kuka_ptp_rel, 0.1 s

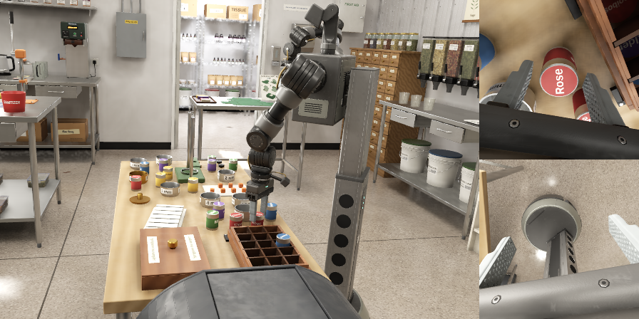R joints 163 56 -143 144 -70 30 -166, 319 -380 383, 0 0 -100, -48 -88 0, 110. L joints 62 108 -122 122 -33 -18 82, 104 570 55, 0 0 -100, 15 99 0, 60. Torso joints 816. Base. Camera -357 1881 625, 37 -89 -26, -92 -40 6

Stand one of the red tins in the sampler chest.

L: GRIP(38.3)
